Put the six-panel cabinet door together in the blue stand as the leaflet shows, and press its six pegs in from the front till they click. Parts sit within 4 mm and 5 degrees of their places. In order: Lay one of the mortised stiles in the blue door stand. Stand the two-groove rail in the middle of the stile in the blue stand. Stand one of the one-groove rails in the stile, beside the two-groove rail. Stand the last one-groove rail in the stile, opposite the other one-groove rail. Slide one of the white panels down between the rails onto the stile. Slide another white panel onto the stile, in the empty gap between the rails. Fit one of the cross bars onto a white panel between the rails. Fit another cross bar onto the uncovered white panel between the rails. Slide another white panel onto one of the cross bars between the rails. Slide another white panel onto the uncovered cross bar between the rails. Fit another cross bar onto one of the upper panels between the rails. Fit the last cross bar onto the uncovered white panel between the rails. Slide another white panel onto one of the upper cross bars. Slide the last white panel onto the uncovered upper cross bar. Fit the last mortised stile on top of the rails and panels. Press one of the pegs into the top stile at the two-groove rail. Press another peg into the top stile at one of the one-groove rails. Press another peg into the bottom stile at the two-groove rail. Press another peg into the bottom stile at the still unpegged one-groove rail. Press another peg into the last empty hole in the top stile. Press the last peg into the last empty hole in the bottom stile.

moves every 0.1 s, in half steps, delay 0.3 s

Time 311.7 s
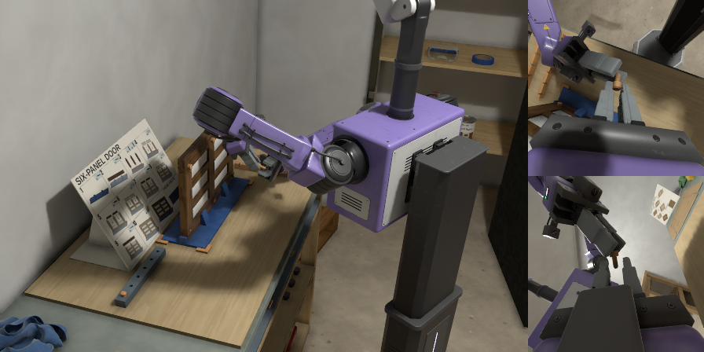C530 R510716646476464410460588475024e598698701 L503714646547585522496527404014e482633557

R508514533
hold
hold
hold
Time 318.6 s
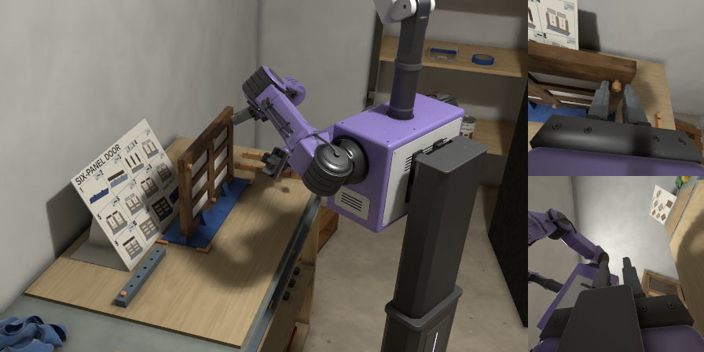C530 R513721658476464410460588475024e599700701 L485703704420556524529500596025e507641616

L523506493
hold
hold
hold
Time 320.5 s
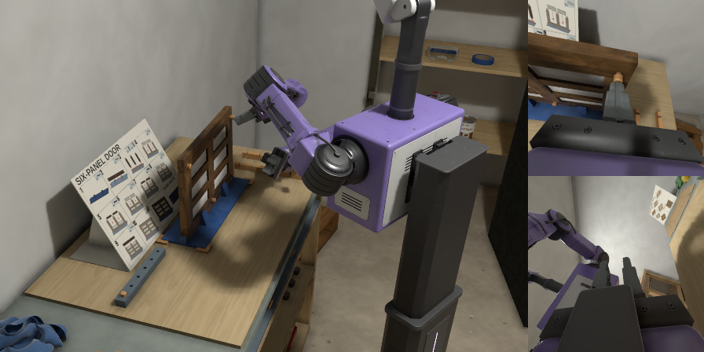C530 R513721658476464410460588475024e599700701 L486704703420556524529500596000e508641616

L471502507
L469504506
L471504505
hold
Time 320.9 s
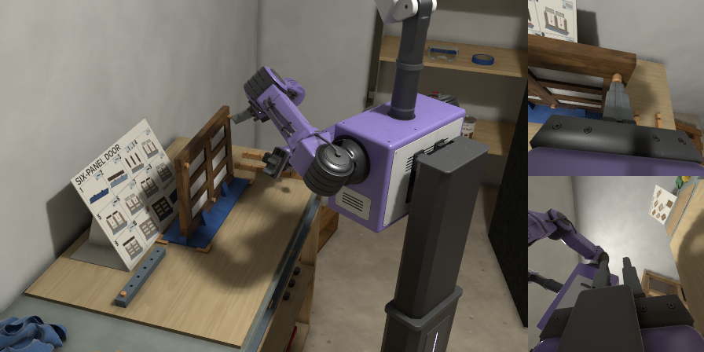C530 R514721657476464410460588475024e599700701 L484704704420556524529500596000e507642616

hold
hold
hold
L503504494e498502500
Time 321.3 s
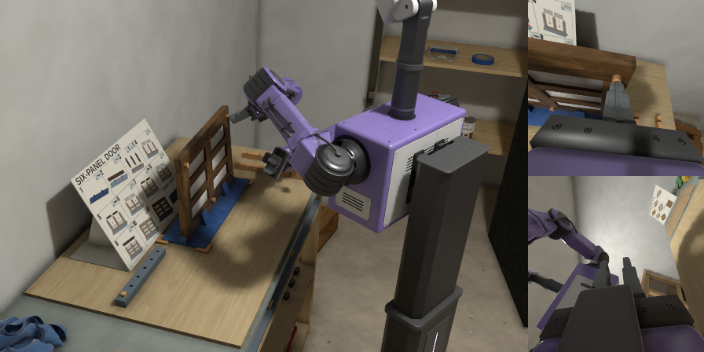C530 R514721657476464410460588475024e599700701 L483704705421556524530500596000e507642616

L524504489e504494500
L542502483e510488501
L555494476e516478500
L557468461498498500500e512460485
R504498500 L545442443494496499500e504442468
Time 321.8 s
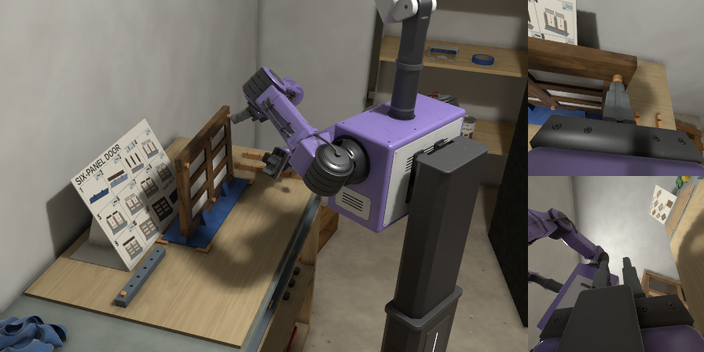C530 R513721658476464410460588475024e599700701 L484704704420555524529500596000e507642616

R502498500 L505426422488492497500e486436448
L463424407482488496500e470440432
L425432400477484493500e459452422
L411442401475484491530e455464422
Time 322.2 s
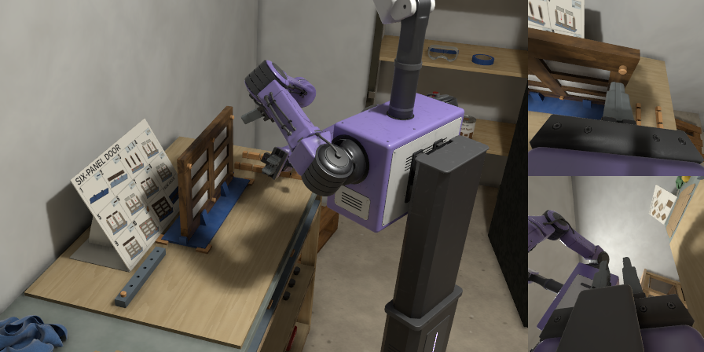C530 R513721658476464410460588475024e599700701 L493700698420556523529501596000e509635613

L408452398473482489500e453474420
R500500500 L408460394473482487500e453482420
L409468390474482483500e455490420
L411476388474484481500e457496420
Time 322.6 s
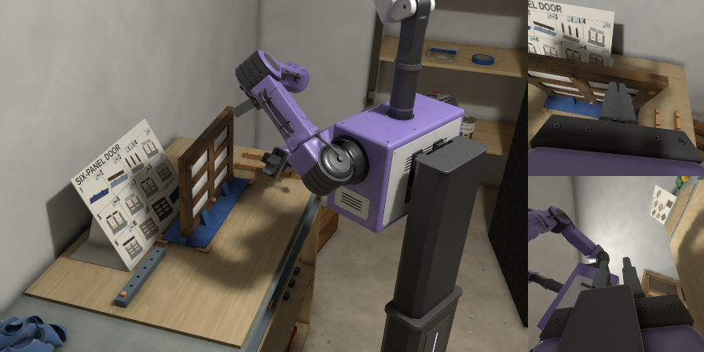C530 R513721658476464410460588475024e599700701 L484687681421561510522512597018e502626600

L411482386474484479500e461502421
L413488385475486477500e463508421
L417494383475486473500e465514421
L422500382478486469500e467518421
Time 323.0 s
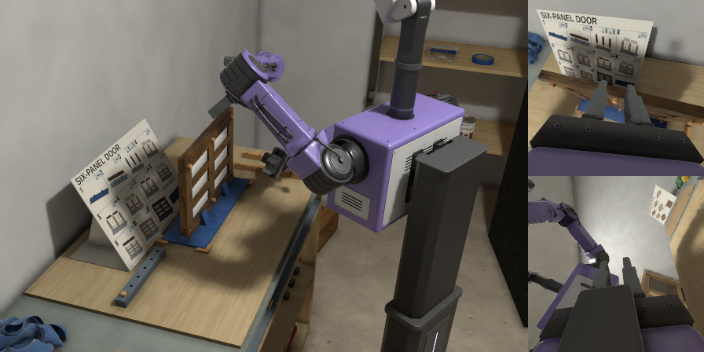C530 R513721658476464410460588475024e599700701 L468681662428569493514525596030e494623585

L424506378480486467500e469522424
L426512376482488466500e473528424
L431518375484490464500e475532424
L436522377486490462500e479538427
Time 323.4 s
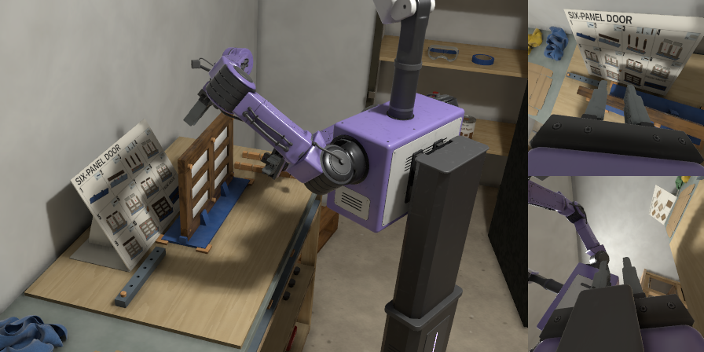C530 R513721658476464410460588475024e599700701 L453680641441577477511537592030e487626571

L443528376491492461500
L446536377493492459500
L450542377499494460500
L454548378501494460500
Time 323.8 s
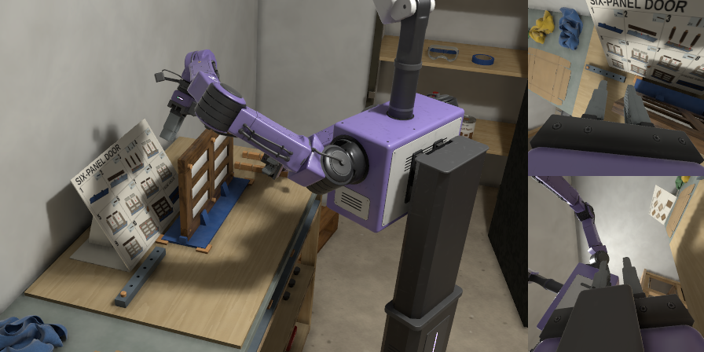C530 R513721658476464410460588475024e599700701 L440682619461585466514543589030e483631556

L460554380505496462500
L464560385507496463500
L467568389510496465500
L471576392512496467500
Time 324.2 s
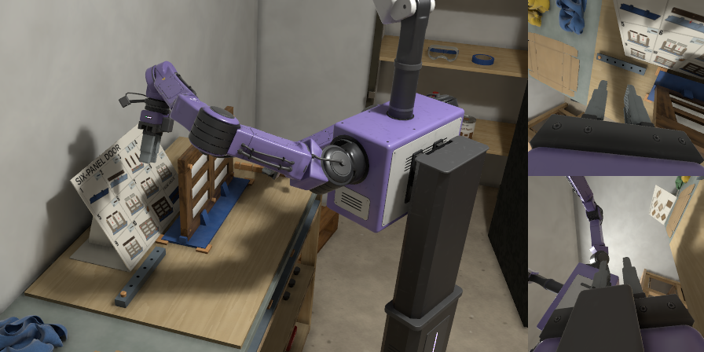C530 R513721658476464410460588475024e599700701 L431689596485592463521539589030e480640543

L476584396516498470500
L482590403518498472500
L489600412517498476500
L494606421517498478500
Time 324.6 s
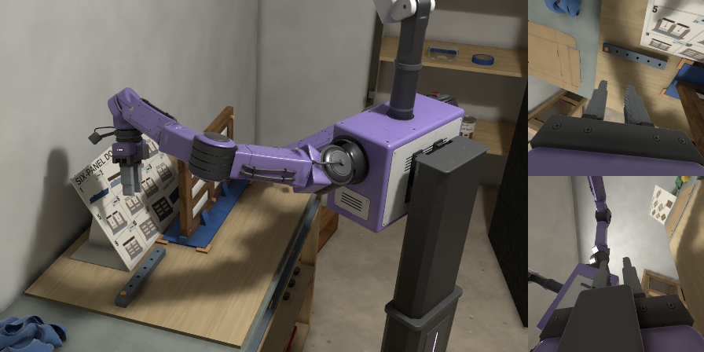C530 R513721658476464410460588475024e599700701 L425702576508595469527528592030e480650533

L498614433518498482500
L499620445518498484500
L497624459513498490500
L495620473509500493500
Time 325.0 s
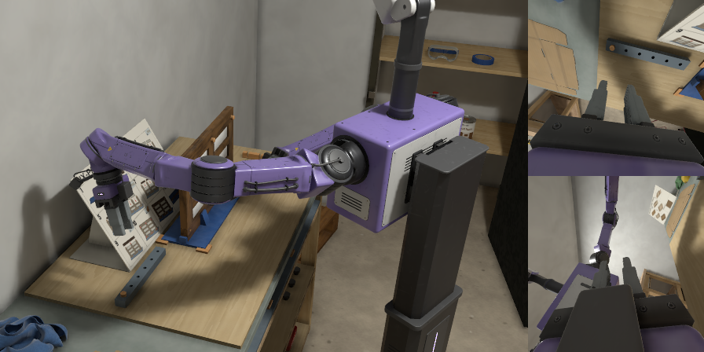C530 R513721657476464410460588475024e599700701 L423720559524595480529513595030e481659527

L496600485
L497574496e489522521
L498540500502500502500
L500516502
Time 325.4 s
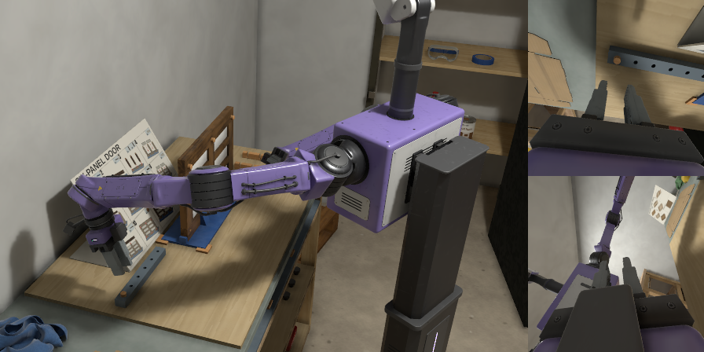C530 R513721657476464410460588475024e599700701 L422742550533594489529501596030e479665529

hold
hold
hold
hold
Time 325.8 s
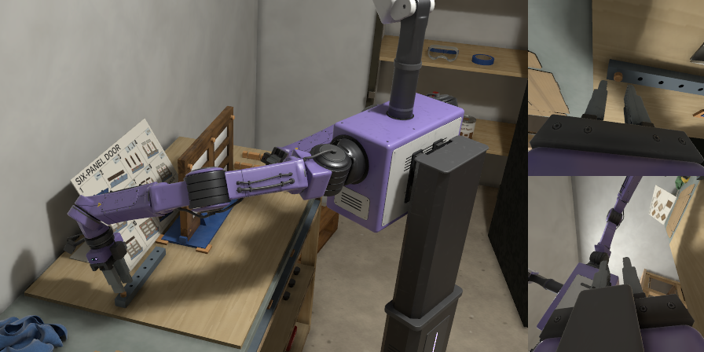C530 R513721658476464410460588475024e599700701 L422752549533594490529500596030e478668532

hold
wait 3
L500512502
L500526502
L502534502
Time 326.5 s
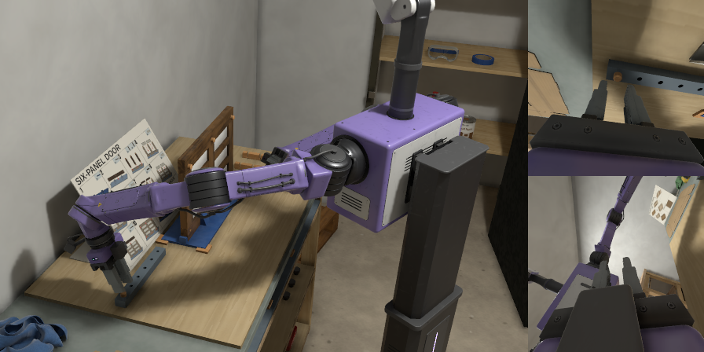C530 R513721658476464410460588475024e599700701 L422752550533594490529500596030e478668532

L500530500
L500518500
hold
hold
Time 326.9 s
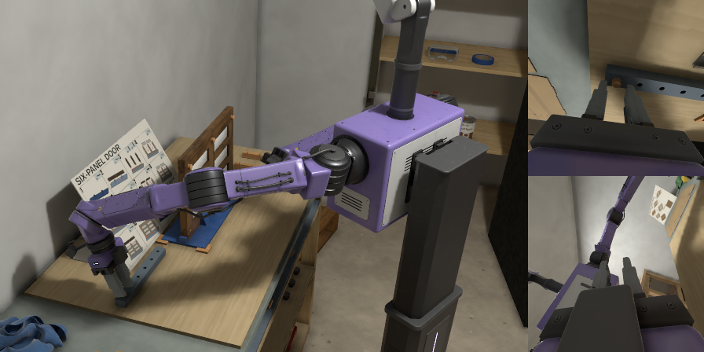C530 R513721658476464410460588475024e599700701 L422756550533594490529500596030e477669534

L500498500500500500470
L500500500
L500500500
hold
L502496500
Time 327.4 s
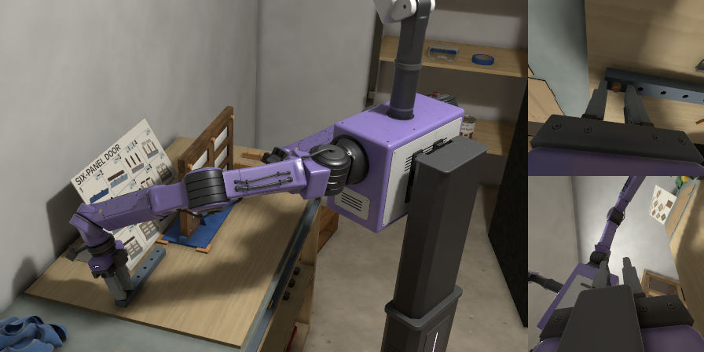C530 R513721658476464410460588475024e599700701 L422758550533594490529500596030e477670535

L500480500
L500462500
L500454500
L502456500
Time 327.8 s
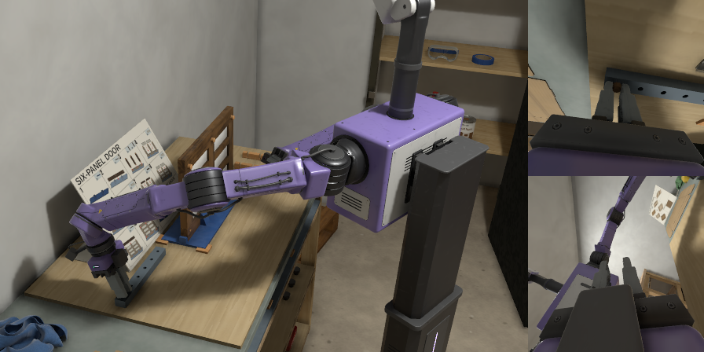C530 R513721658476464410460588475024e599700701 L422757550533594490529500596014e477669535

L502472500
hold
hold
hold
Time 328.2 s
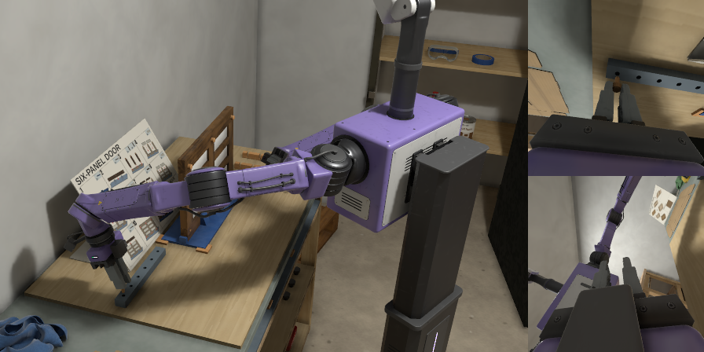C530 R513721658476464410460588475024e599700701 L422750550533594490529500596014e478667531

L514478498496500500500
L533456494488500501500
L566448484468504500500
L594458475447506502500
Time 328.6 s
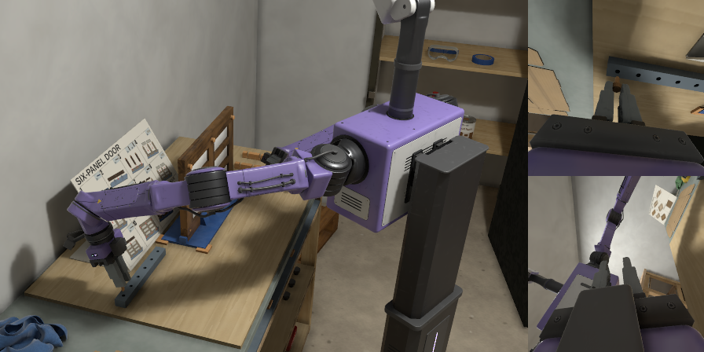C530 R513721658476464410460588475024e599700701 L422749550533594490529500596014e478667531

L600472474430512510500
L587480480425514519500
L569484492428518528500
L558486503433522536500
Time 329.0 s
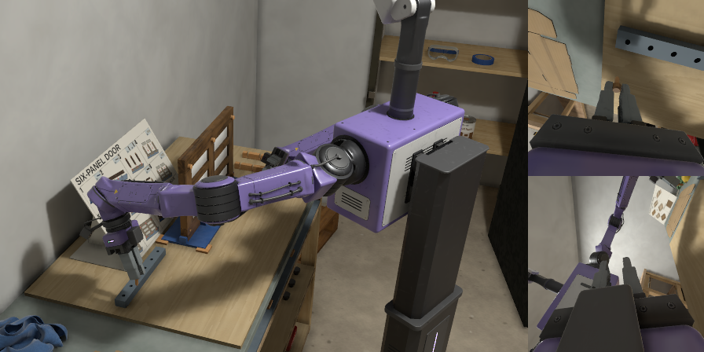C530 R513721657476464410460588475024e599700701 L434741547531590469531521593014e483667521

L547488514442528543500
L539490525450532550500e475480537
L531494540461538556500e466462562
L527496556471542559500e458440594
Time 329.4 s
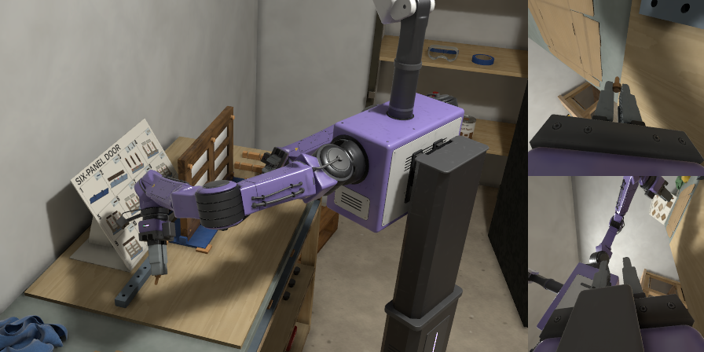C530 R513721658476464410460588475024e599700701 L447738546509571430533564570014e485668518

L526500572485546561500e456424628
L530502582497548560500e466438651
L537508597507552555500e475462656
L543516608518554551500e488488662
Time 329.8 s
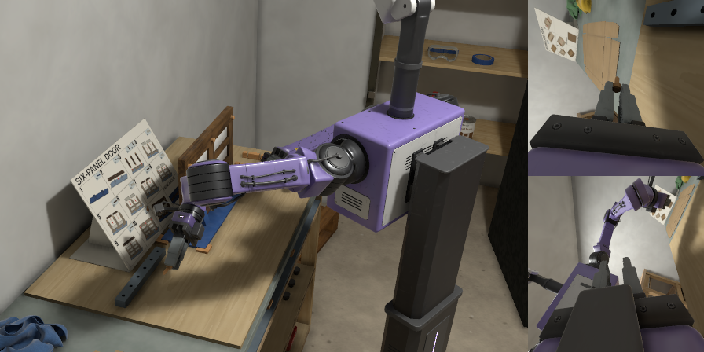C530 R513721657476464410460588475024e599699701 L452737554469548418519588544014e479662529

L548522617527556546500e501506661
L552528621536556539500e517518661
L555536626541554531500e526530648
L557542628545554524500e543534646
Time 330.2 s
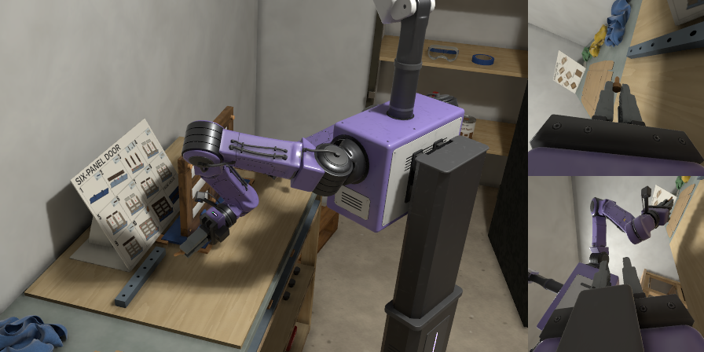C530 R513721658476464410460588475024e599700701 L459739572430533437501589545014e474653558

L555548628550552516500e551540629
L547550625553550508500
L513552610550544502500
L475548592544538499500
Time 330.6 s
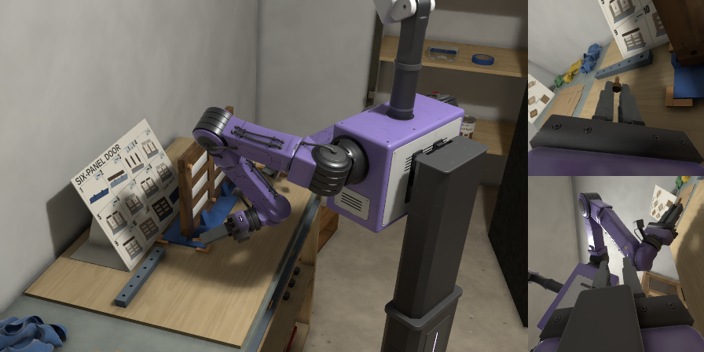C530 R513721658476464410460588475024e599700701 L469745594408528473504575566014e478658587

L448534560531524498500e481520472
L448520534e482506470
L464506516504504498500
hold
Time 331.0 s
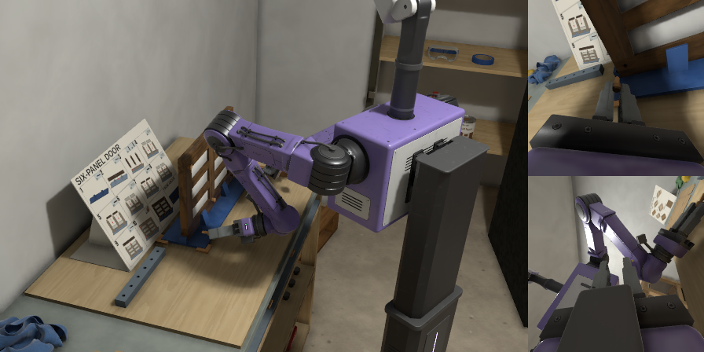C530 R513721658476464410460588475024e599700701 L470755613404528507521553582014e483665599

hold
hold
hold
hold
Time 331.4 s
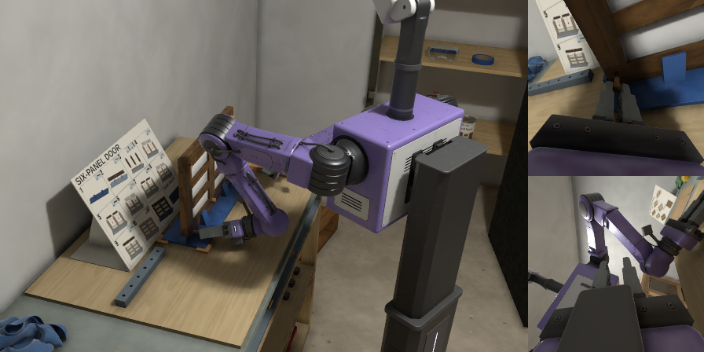C530 R513721658476464410460588475024e599700701 L464756617405529511525550583014e481666595

hold
L492498503
L483498504500502502500
L479500506
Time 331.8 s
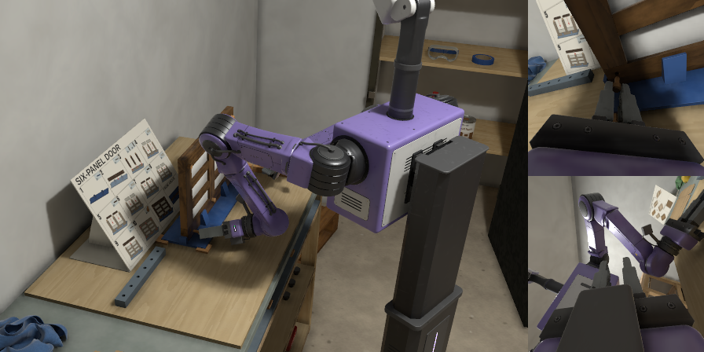C530 R513721658476464410460588475024e599700701 L464756616405529511525550583014e481666595

L481502504
L485500504
L485498504
L485498506
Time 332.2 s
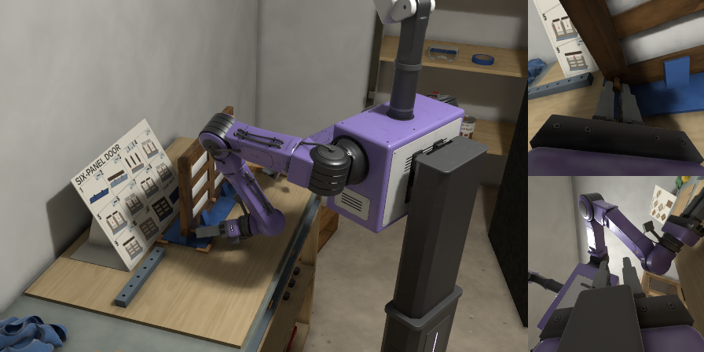C530 R513721658476464410460588475024e599700701 L461756617405528512525550583014e481665595

L483500506
hold
L494500501
L494500501
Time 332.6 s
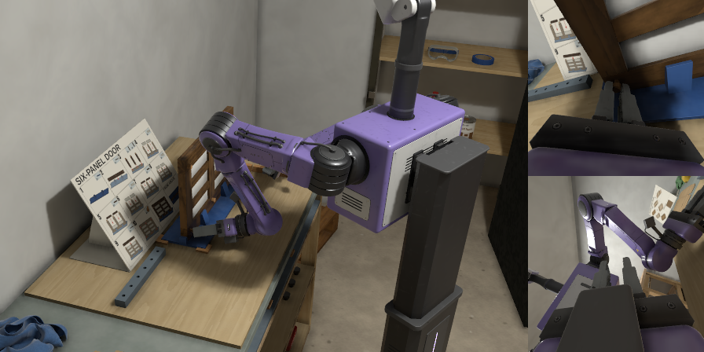C530 R513721658476464410460588475024e599700701 L459756618405528512525550583014e481664594

hold
hold
L494500501502500500510
L494500501502500500509
hold
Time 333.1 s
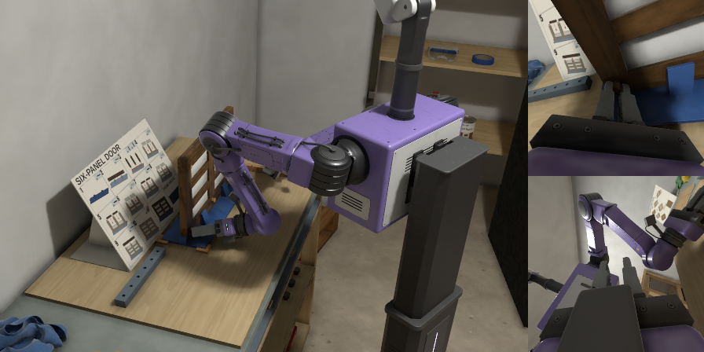C530 R513721658476464410460588475024e599700701 L459756618405528512525550583013e481664594

L500500500
L504500498
L517500496
L525500493e500512500
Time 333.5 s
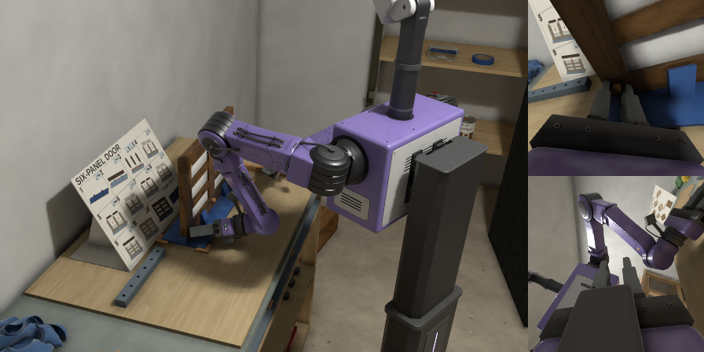C530 R513721658476464410460588475024e599700701 L458756618405528512525550583022e481664594

L523500493
hold
hold
hold
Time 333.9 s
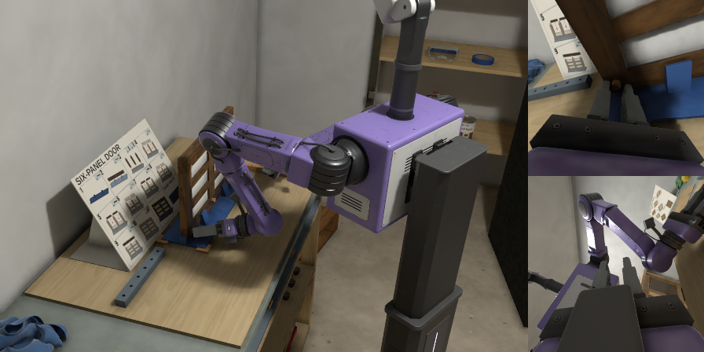C530 R513721658476464410460588475024e599700701 L461756617405528512525550583022e481665595

L500504498500500500478
L498508496
L499508494
L498504498
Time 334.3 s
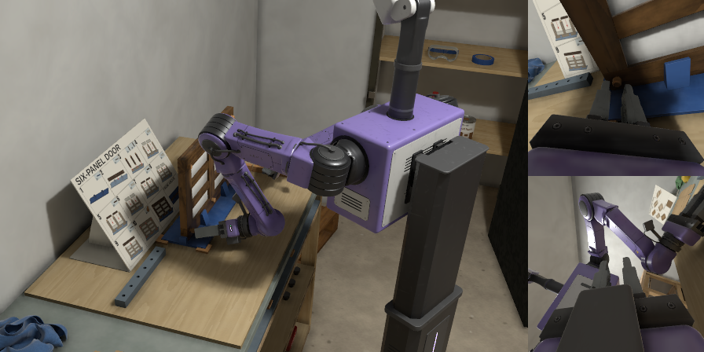C530 R513721658476464410460588475024e599700701 L461756617405528512525550583018e481665594

L494500501
L489498505
L485498504
L483498506
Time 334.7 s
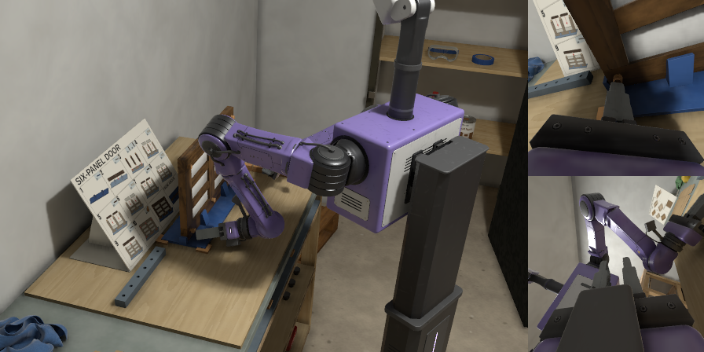C530 R513721658476464410460588475024e599700701 L461757616405528512525550583000e481666594

L477500507
L473502507
L473502507
hold
